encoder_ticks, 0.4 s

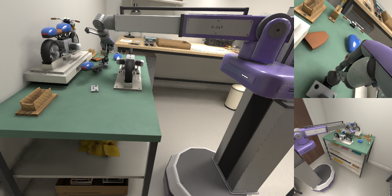R joints 21 85 310 -36 -80 83, 782 -391 934, -1 1 -100, -16 -99 -1, 0, tips 16 46 121, 23 53 121, 5 50 122, -8 29 64, -17 31 57. Torso joints 702. Base. Camera 603 656 1201, -11 -87 -48, -99 7 11
2287,3018,310,1637,1142,2991,0,16,46,121,23,53,121,5,50,122,-8,29,64,-17,31,57,702,0,0,2048

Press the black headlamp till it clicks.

2246,3017,300,1515,1130,3040,0,17,59,115,22,48,119,6,44,120,-8,29,63,-17,31,57,703,0,0,2048
